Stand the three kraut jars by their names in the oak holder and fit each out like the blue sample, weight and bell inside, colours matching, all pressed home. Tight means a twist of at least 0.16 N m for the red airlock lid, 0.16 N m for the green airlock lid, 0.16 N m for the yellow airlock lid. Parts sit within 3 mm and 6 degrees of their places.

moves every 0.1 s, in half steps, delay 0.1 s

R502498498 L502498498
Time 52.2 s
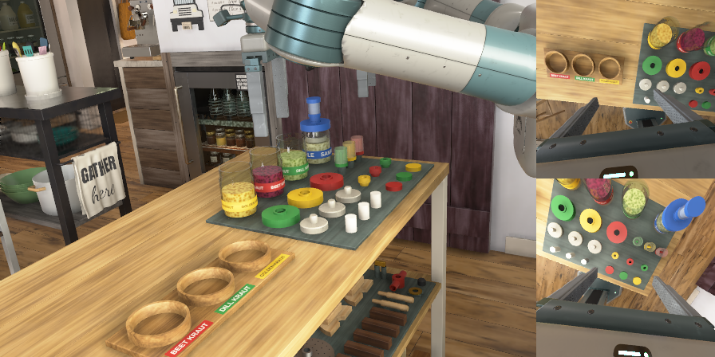C520 R559572597500600500531500595128e613519661 L498566507500600500531500595128e516513424

B500498494
B499494480
B497490462
B495486448
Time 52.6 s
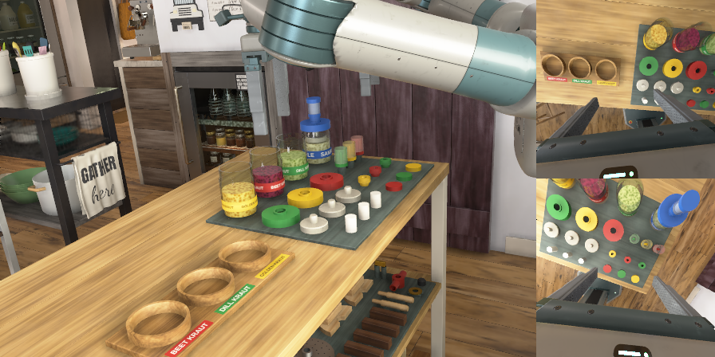C520 R565572603501600500536499593128e623519665 L500566516500600500536500593128e513513434

B495483442
B495484443
B496487452
B497491467
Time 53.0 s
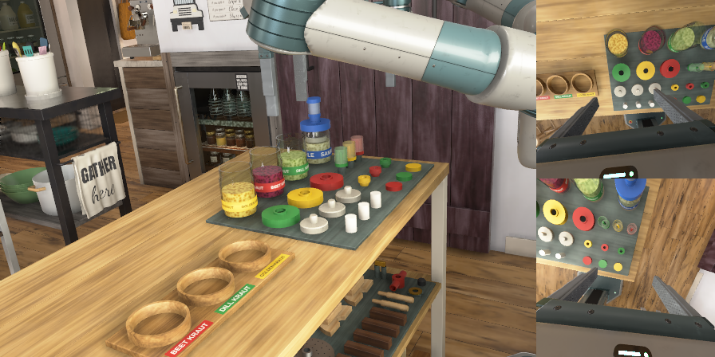C520 R589573622500600499551501586128e655520672 L510566548500600499551501586128e508512463

B499496485
hold
hold
hold
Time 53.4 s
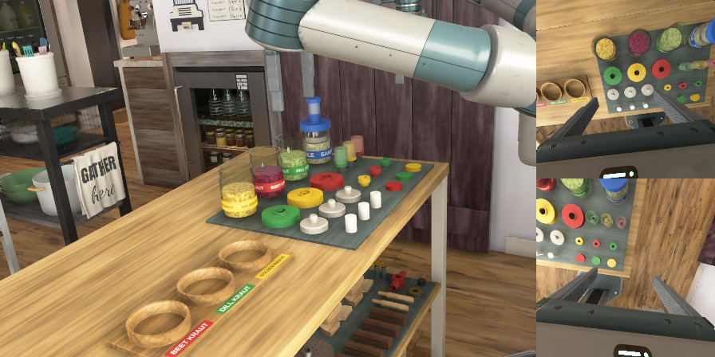C520 R591572624500600500553500585128e659519673 L510566551500600500553500585128e507513468

hold
hold
hold
hold
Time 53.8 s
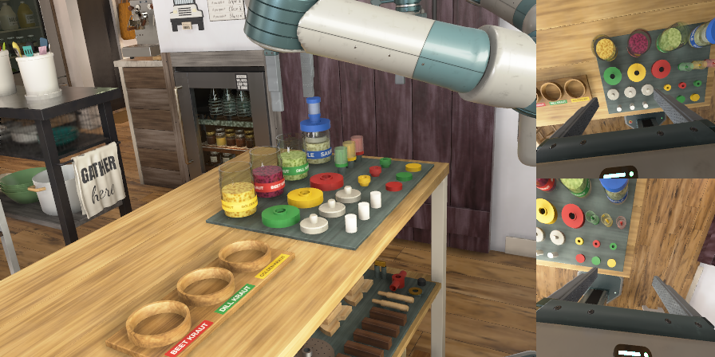C520 R592572624500600500553500585128e660519673 L511566552500600500553500585128e507512468

hold
R530496514 L491516514500494500500
R563492533 L480536537500486500500
R600488557 L465560562500478500500
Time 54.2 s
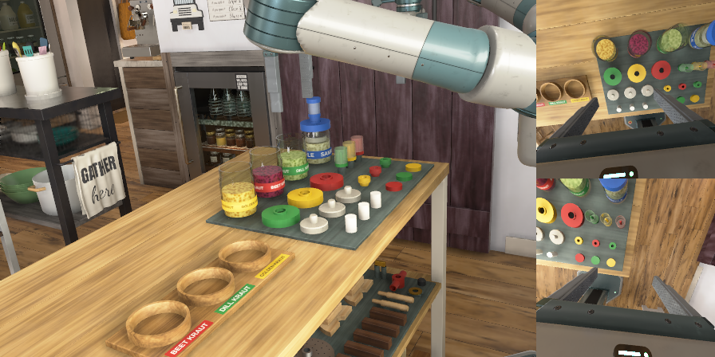C520 R596572626500600500553500585128e664521674 L509568554500600500551500586128e507514470

R625486575e647538508 L455576581500470502476
R642486582e666542497 L447588591502466502500
R648486586 L443594597502464502500
R648484584 L441596596502462500500
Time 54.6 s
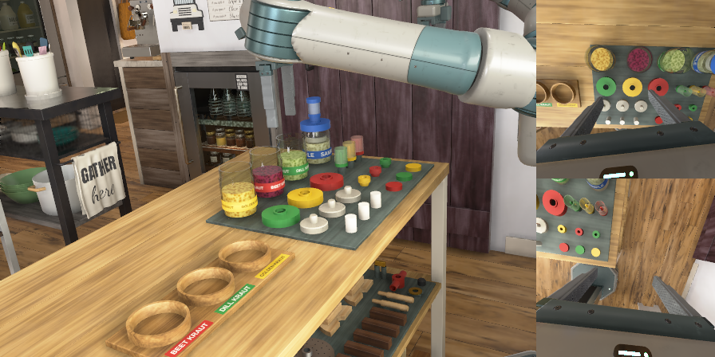C520 R618570640499600500553501585128e692528674 L501582569500600499534500594104e506521484

R645484581 L442594592502462500500
R628486571 L449582579502468502500
R605488556 L460564563502476502500
R566492534 L476538538502486502500
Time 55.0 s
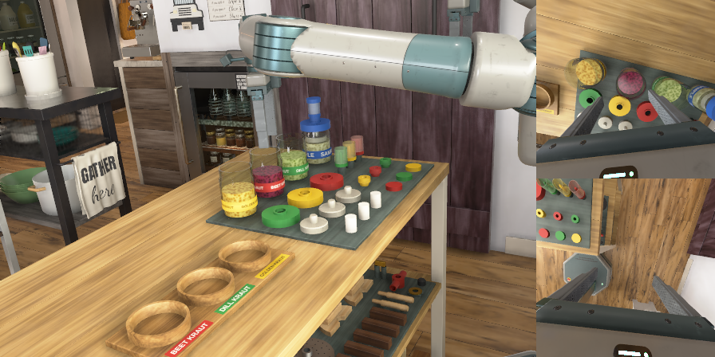C520 R640568653499600499553501585128e715538668 L492597583501600499515501599104e507529499

hold
hold
R502498498
hold
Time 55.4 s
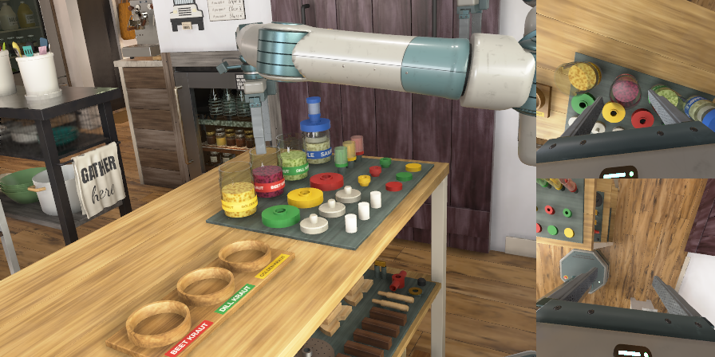C520 R644567655500600500553500585128e718539667 L491599585500600500512500599104e508531502

hold
hold
R501496496 L500498498
R501494494 L501496496
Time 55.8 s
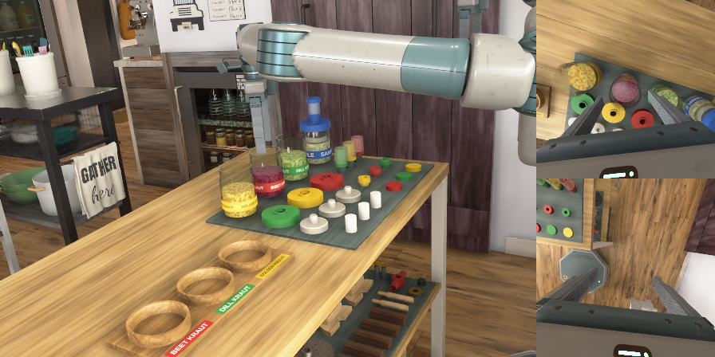C520 R644568655500600500553500585128e718539667 L491599586500600500512500599104e508531502

hold
L503496496
hold
hold
hold
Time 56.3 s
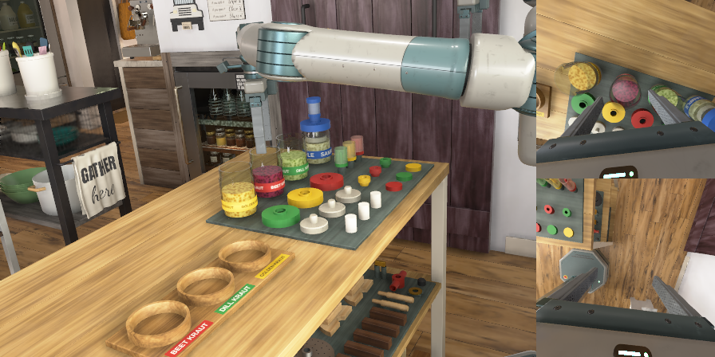C520 R644567655500600500553500585128e718539667 L491599586500600500512500599104e508531502

L501516496
L501536496
L499554496
L499560496
L501552496
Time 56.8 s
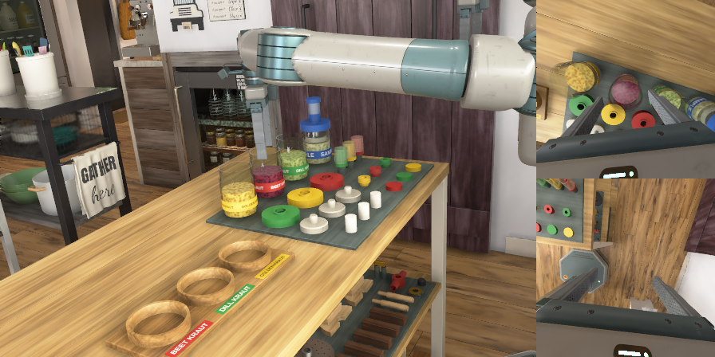C520 R644567655500600500553500585128e718539667 L491605585500600500512500599104e507535502

L501542496
L500526498
L500514498502500500472
hold
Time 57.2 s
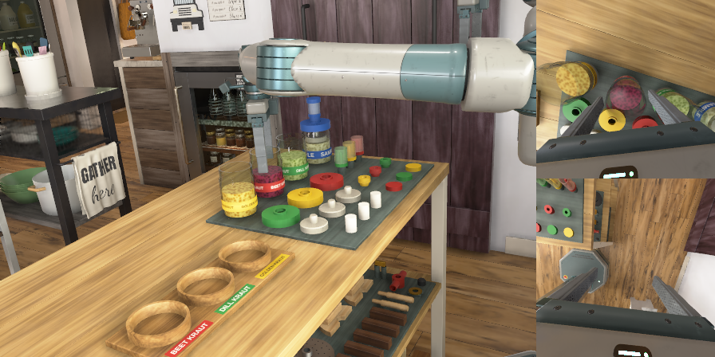C520 R644567655500600500553500585128e718539667 L491612585500600500512500599104e507538502

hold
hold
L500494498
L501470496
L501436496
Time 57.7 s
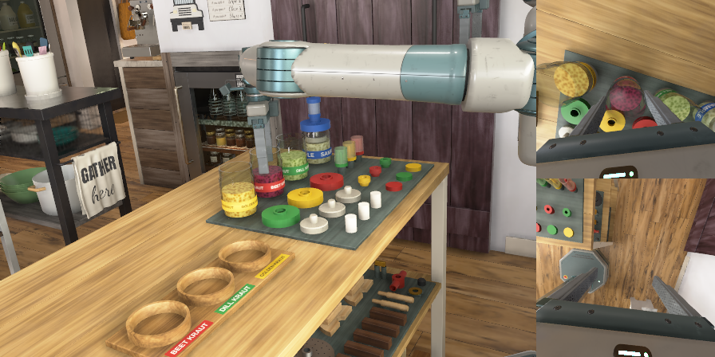C520 R644567655500600500553500585128e718539667 L491613585500600500512500599085e507538501

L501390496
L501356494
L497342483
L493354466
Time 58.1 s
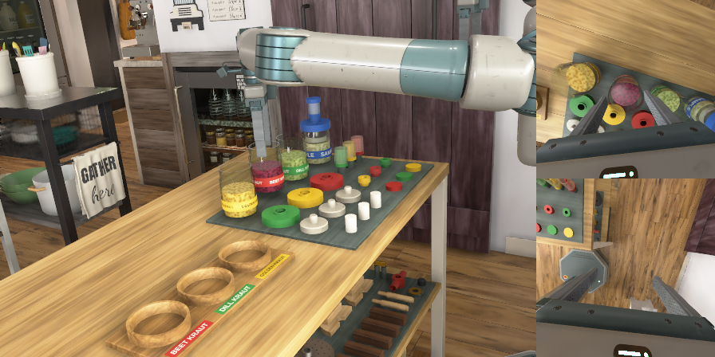C520 R644567655500600500553500585128e718539667 L490595585500600501512499599085e508527500

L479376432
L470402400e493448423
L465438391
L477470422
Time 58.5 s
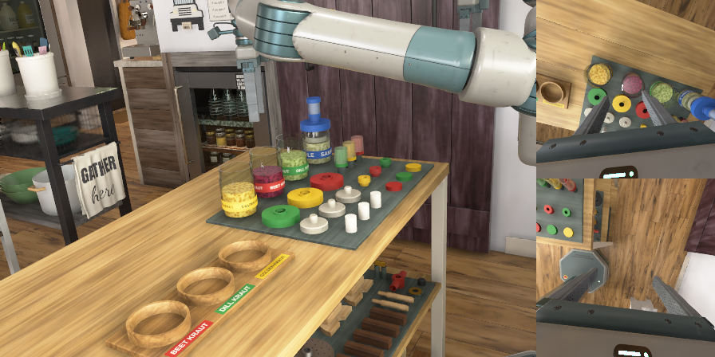C520 R644567655500600500553500585128e718539667 L487574574500600501512499599076e507518489

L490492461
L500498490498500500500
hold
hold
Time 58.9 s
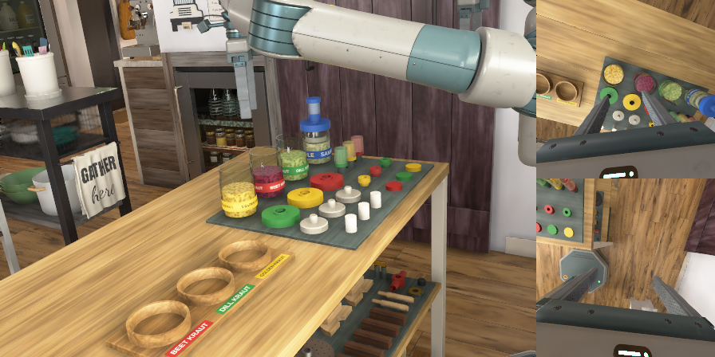C520 R644567655500600500553500585128e718539667 L485572567500600500512500599076e507518485

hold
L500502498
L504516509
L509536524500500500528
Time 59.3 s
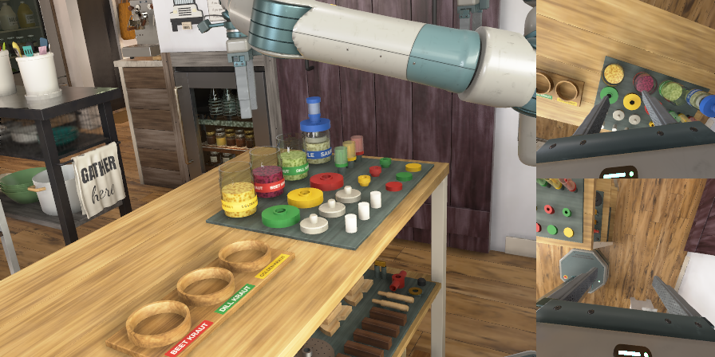C520 R644567655500600500553500585128e718539667 L485573567500600500512500599076e507518485

L516564542
L519584555
L524598562
L524598564
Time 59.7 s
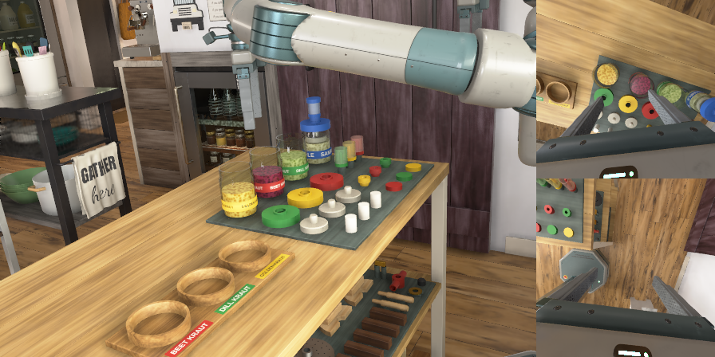C520 R644567655500600500553500585128e718539667 L487584574500600500512500599104e507524493

L521584555
L515566544
L511540525
hold
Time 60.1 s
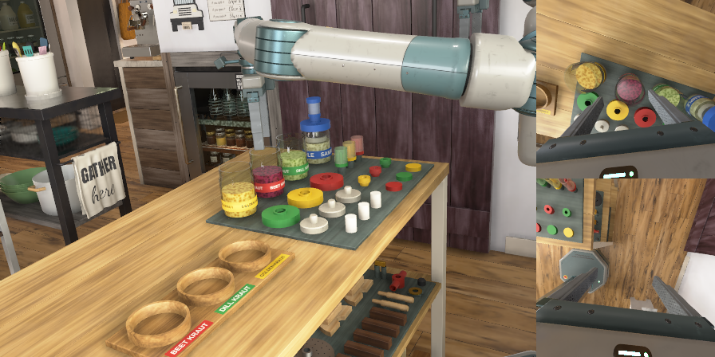C520 R644567655500600500553500585128e718539667 L490598584500600500512500599104e508531501

L502504500
hold
hold
L500516500
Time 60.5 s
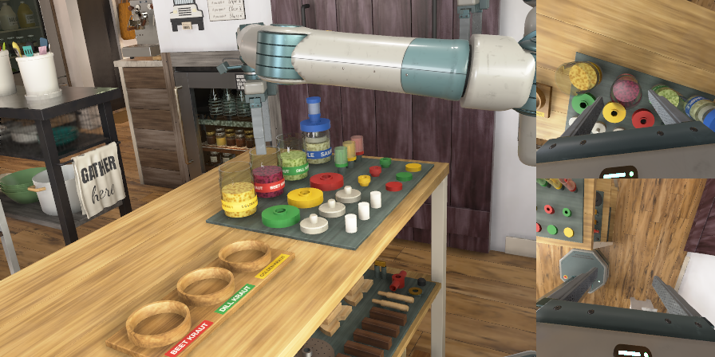C520 R644567655500600500553500585128e718539667 L491599585500600500512500599104e508532501

L500536500
L498552500
L498556498
L500552498
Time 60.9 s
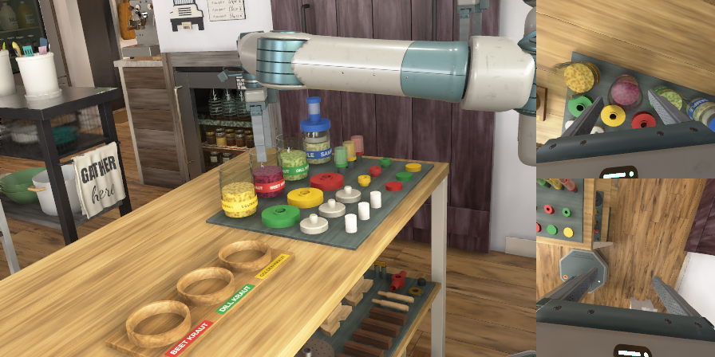C520 R644567655500600500553500585128e718539667 L490607585500600500512500599104e507536501

L501542496
L500526498
L501514496500498500472
hold
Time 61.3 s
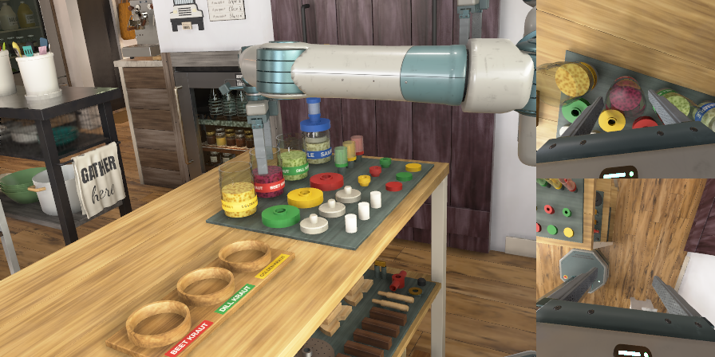C520 R644567655500600500553500585128e718539667 L490613585500600500512500599086e507539502

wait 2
L500496498
L500470498
L500438498e505464503
L500392498e509438506
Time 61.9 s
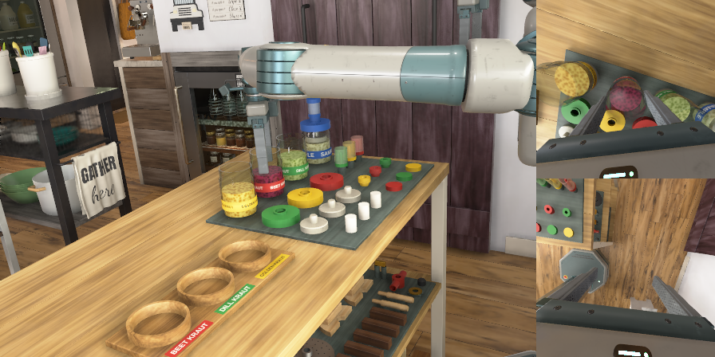C520 R644567655500600500553500585128e718539667 L490611585500600500511500599085e507537502

L501356494
L497340483
L493342466
L481366433
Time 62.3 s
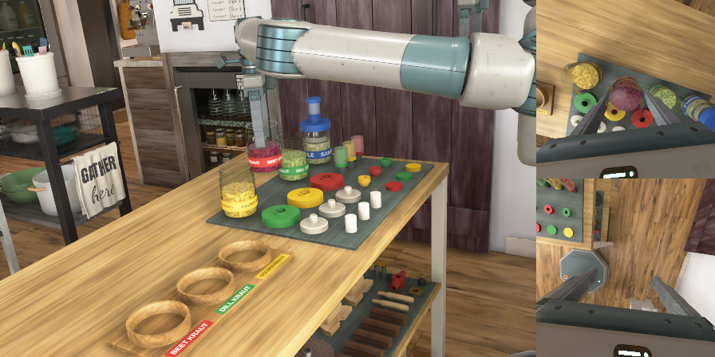C520 R644567655500600500553500585128e718539667 L490589584500600500511500599085e509524500

L470396400
L459436371
L456470356
L453500349e484506368
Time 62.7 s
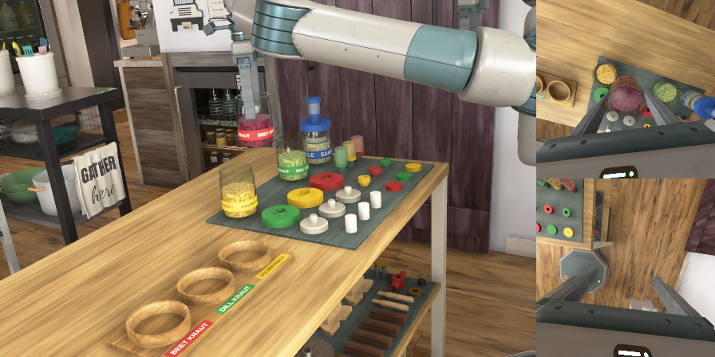C520 R644567655500600500553500585128e718539667 L485573568500600500511500599085e506519483

L453514349
L453520349
L455522350
L456524348
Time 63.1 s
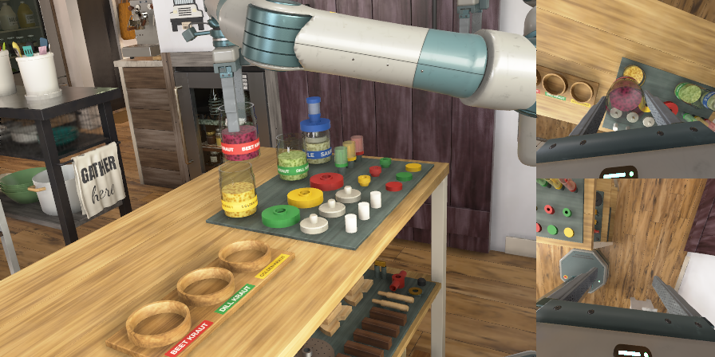C520 R644567655500600500553500585128e718539667 L476576543500600500511500599085e505522460

L456524348
L454522348e517526389
L455522350e522524394
L455522350e527524397
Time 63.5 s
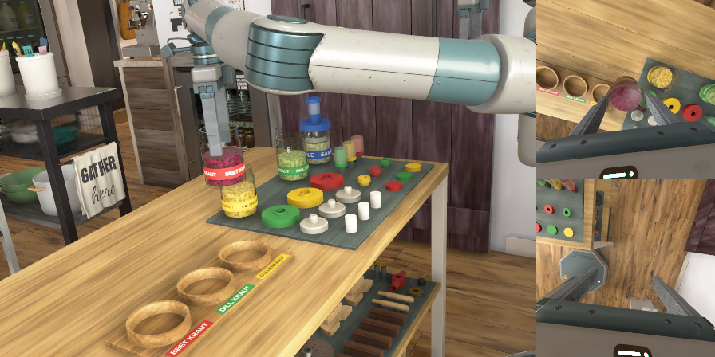C520 R644567655500600500553500585128e718539667 L468581517500600500511500599085e508527439

L455522350e527526408
L453522349e530526412
L455522352e531528421
L455524350e531524427
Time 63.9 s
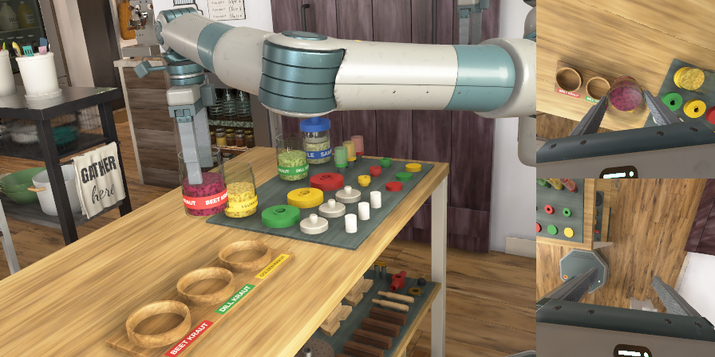C520 R644567655500600500553500585128e718539667 L460585492500600500511500599085e513531423

L455524352e535522432
L455524352
L455528352
L458538357
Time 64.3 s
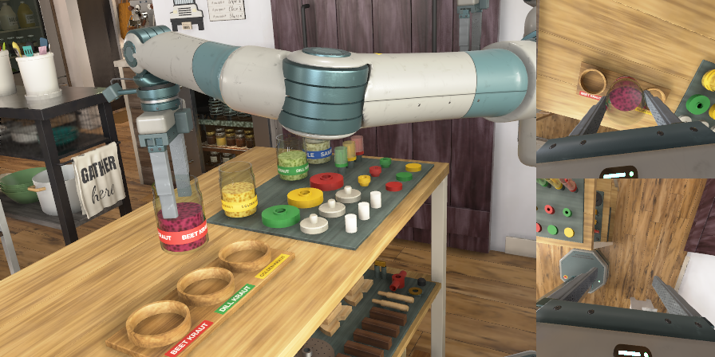C520 R644567654500600500553500585128e718539667 L452590467500600500511499599085e518535412

L460550365
L470560396
L480562430
L491542465
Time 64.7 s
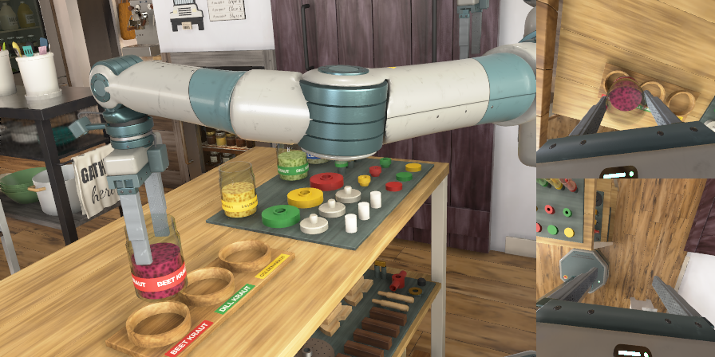C520 R644567654500600500553500585128e718539667 L446600445501600501511499599085e521540407

hold
L502500498
hold
hold
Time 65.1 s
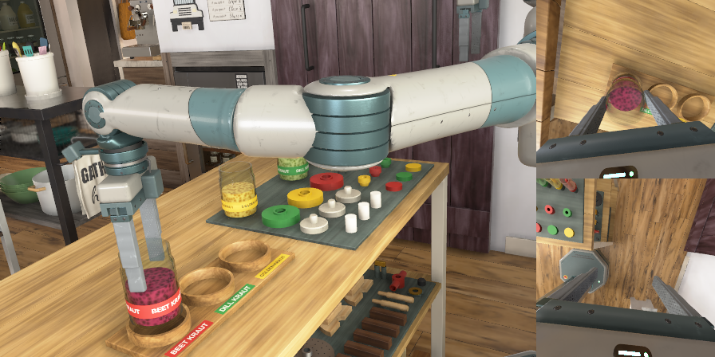C520 R644567654500600500553500585128e718539667 L444605442500600500511500599085e522541406

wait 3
L504492503
hold
L504492503
hold
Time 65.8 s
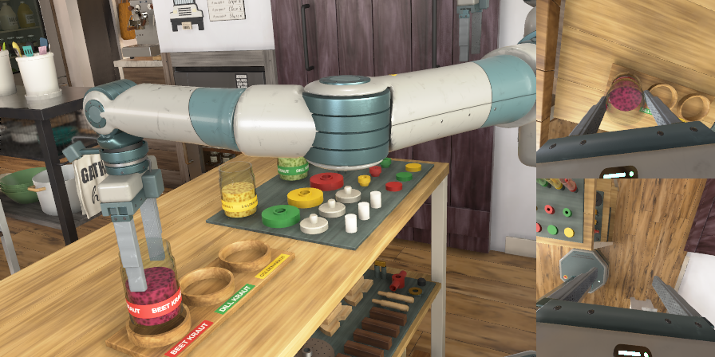C520 R644567654500600500553500585128e718539667 L445605443500600500511500599085e522541406

hold
L504496501
L504500501
L504508501
L502516500
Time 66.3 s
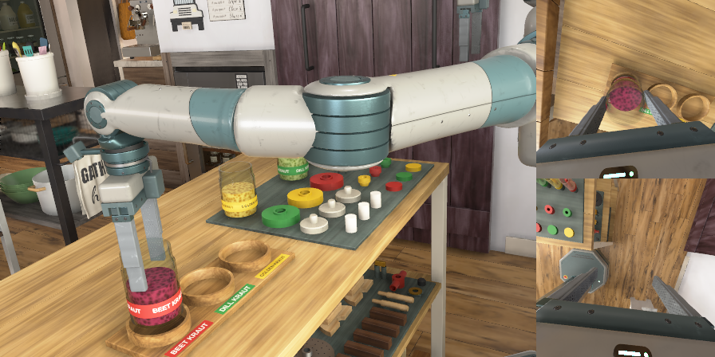C520 R644567654500600500553500585128e718539667 L445606443500600500511500599085e522541406

L502522500
L504524501
L504520501
L502512500
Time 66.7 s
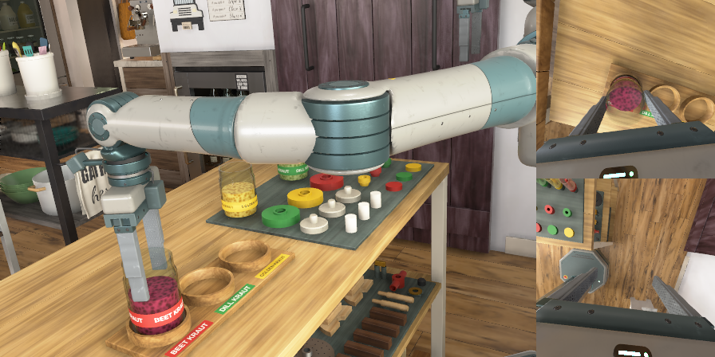C520 R644567654500600500553500585128e718539667 L445610443500600500511500599085e522543406

L502504498
L502500498
hold
hold
hold
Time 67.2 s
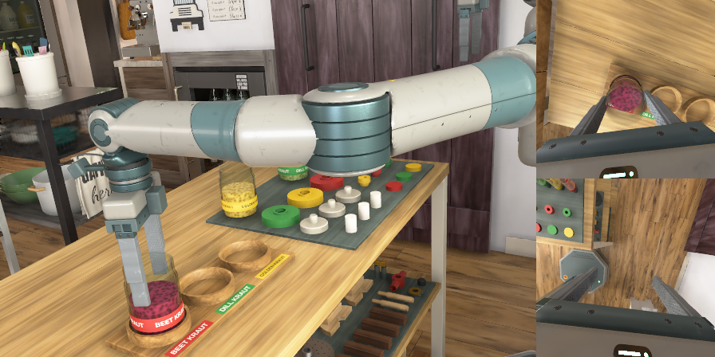C520 R644567655500600500553500585128e718539667 L445612443500600500511500599085e521543406

L502496498
L502498498500500500515
hold
hold
hold
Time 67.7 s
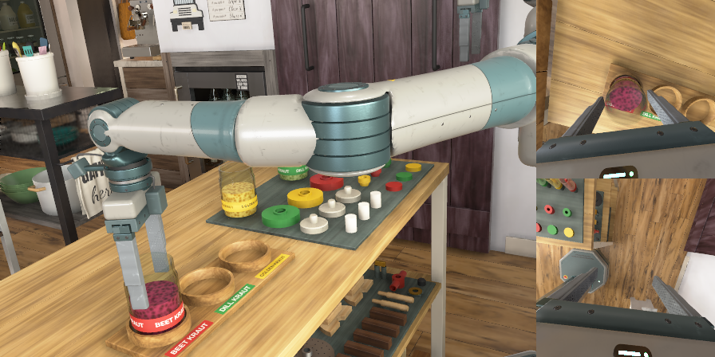C520 R644567655500600500553500585128e718539667 L445612443500600500511500599100e522543406

L502492500
L502466500e502482502
L502434500
L503394505
L507368514
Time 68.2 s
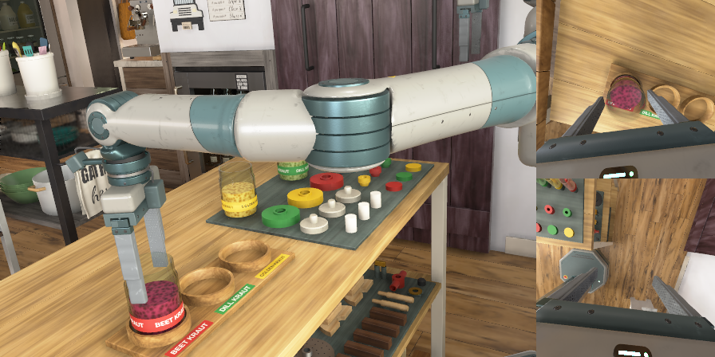C520 R644567654500600500553500585128e718539667 L445605443500600500511500599100e522540407

L518366542500502500500
L531384576500504500504
L544426611500506500500
L552466633500506500500
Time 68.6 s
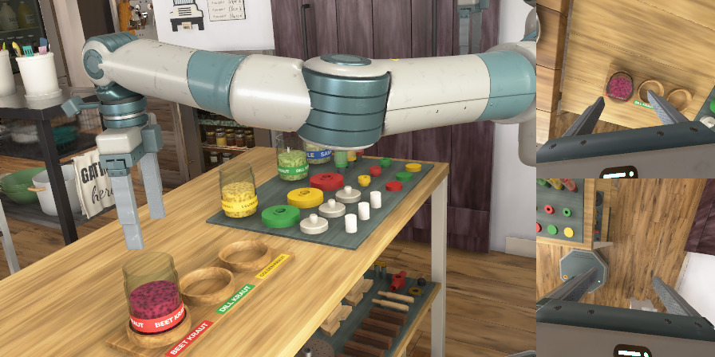C520 R644567654500600500553500585128e718539667 L448584451500600500513500599104e520534410

L558496645500508500500e475486544
L559508649500508500500e471484553
L559512651500508500500
L561512651502508498500
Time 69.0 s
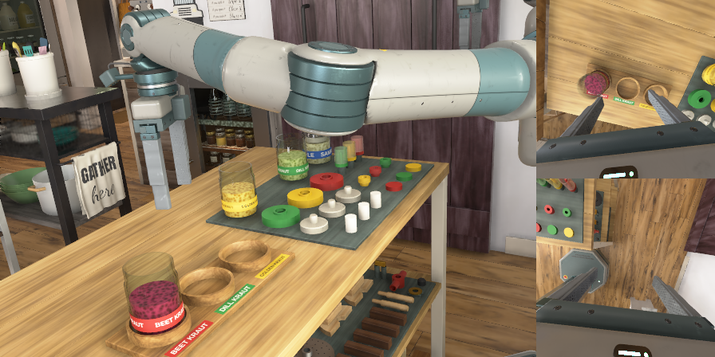C520 R644567655500600500553500585128e718539667 L457583475499600499517501599104e516531418

L561514651502508498500
L559514649502508498500
L559512649502508498500e464488595
L559512649502508498500e467486601
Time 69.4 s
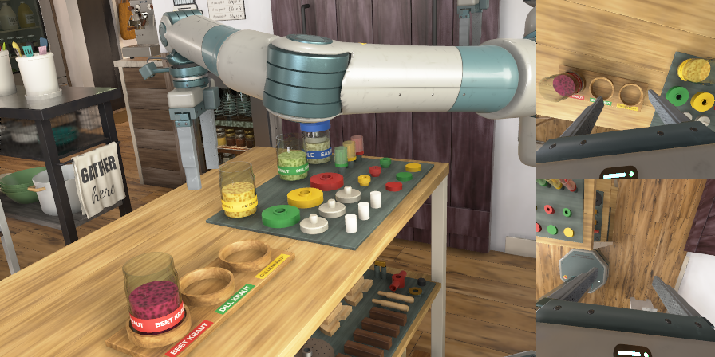C520 R644567655500600500553500585128e718539667 L466586501500600500521501598104e510530431

L559512649502508500500
L559512651502508500500
L559512649500508500500
L557512649500508500500
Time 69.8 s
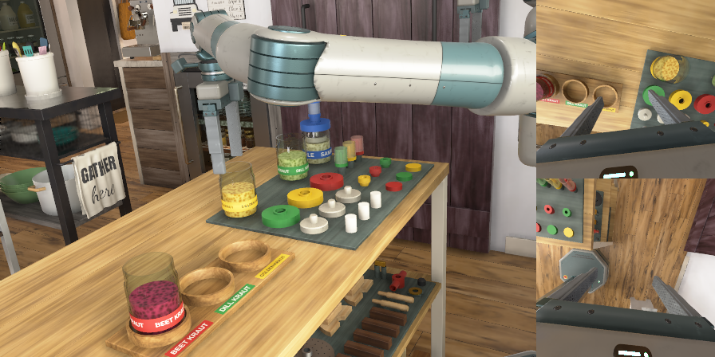C520 R644567655500600500553500585128e718539667 L476588527500600500526500597104e505528450

L557514649502508500500e487496632
L557512649502508500500e495494634
L557512649502508500500e502496637
L559512649502508500500e509502643
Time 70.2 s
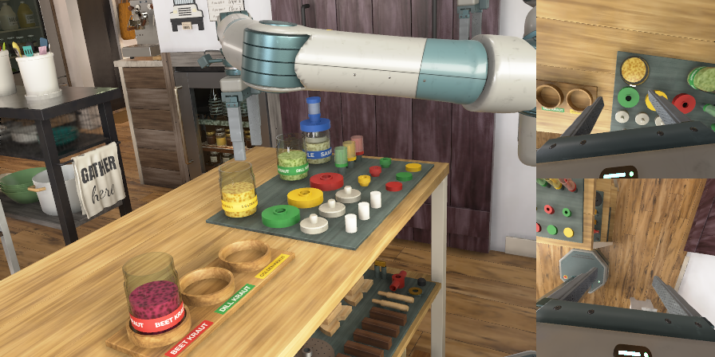C520 R644567655500600500553500585128e718539667 L485590553500600499530501595104e503527473

L559514649502508500500e517506644
L558512647502508500500e525508646
L558512647502508500500e534508650
L558512647502508500500
